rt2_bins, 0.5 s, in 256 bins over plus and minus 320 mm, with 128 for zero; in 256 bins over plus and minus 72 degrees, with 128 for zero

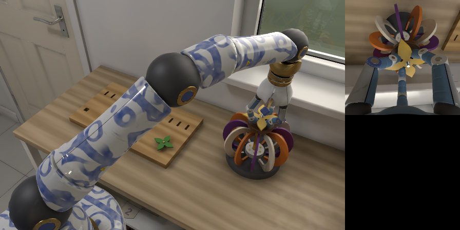R 608 -264 188, 6 7 -100, 46 88 9, 28, tips 0 -11 145, 24 13 146, -25 13 145. Base. Camera -85 -388 816, 62 39 -68, 52 -86 -2

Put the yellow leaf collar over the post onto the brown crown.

0 128 128 126 128 128 128 232 128 129 128 127 127 127 129 127 127 128 128 128
